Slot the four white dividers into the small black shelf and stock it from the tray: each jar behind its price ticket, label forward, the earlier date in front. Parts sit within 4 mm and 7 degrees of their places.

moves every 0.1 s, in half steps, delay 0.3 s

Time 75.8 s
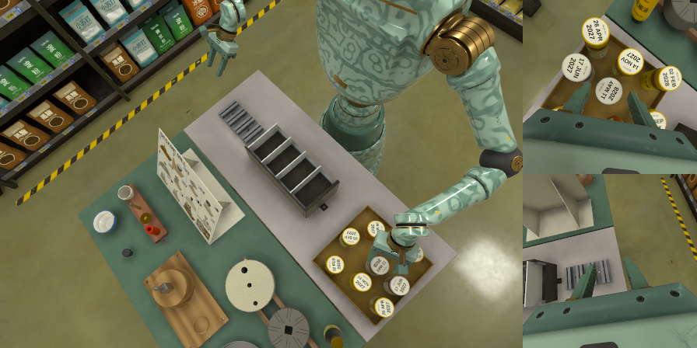C570 R422743435452577459435500576049e456674525 L555763263482590460409500542066e624713326

L500532500501500502500
L501526502
L501514502
hold
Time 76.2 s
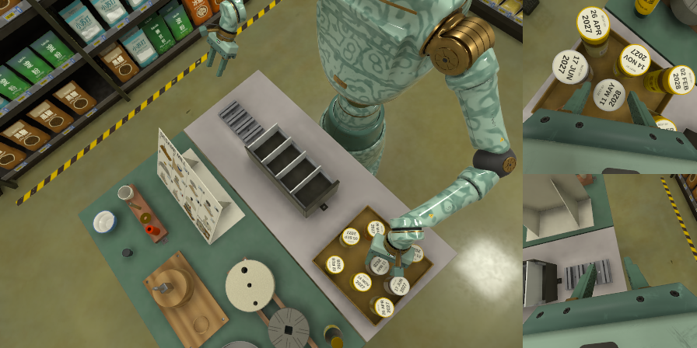C570 R422743435452577459435500576049e456674525 L554771262482590460409500542066e622716327

hold
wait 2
L502500499500500500482
hold
hold
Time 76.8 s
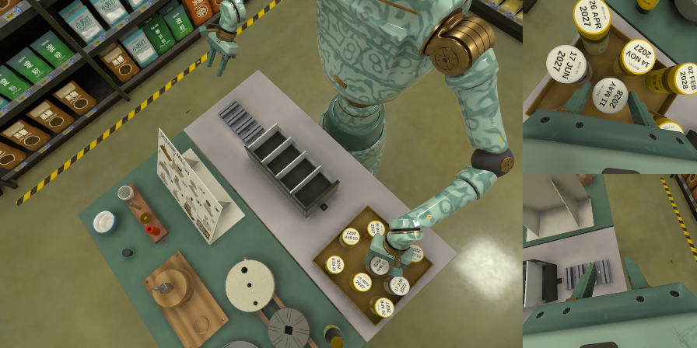C570 R422743435452577459435500576049e456674525 L554773262482590460409500542066e622716328

hold
L500488500500502500492
L500470500499508498500
R501500502 L496442501500516500500e514476487
L492416509500522500500
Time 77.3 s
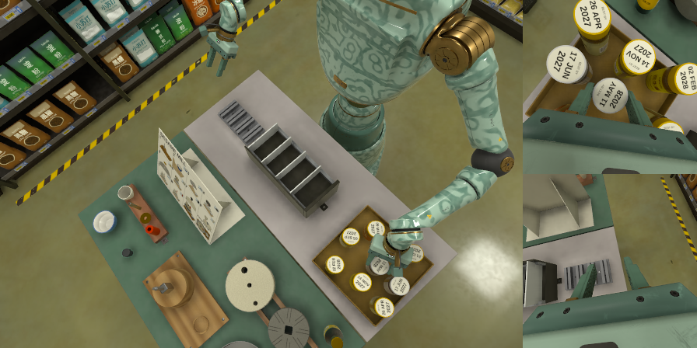C570 R422743435452577459435500576049e456674525 L554773262482590460409500542055e622716327

L485402518498528501500
L475398525498532501500
L464406538500532500500
L452416552501532502500e496474482
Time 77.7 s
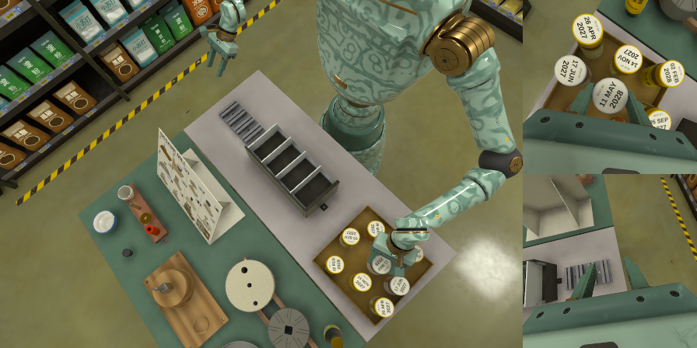C570 R422743435452577459435500576049e456674525 L553760263477590464415500553055e627708323

L442436566499534503500
L433458576499534503500
L428476581501534502500
L427488584501534502500
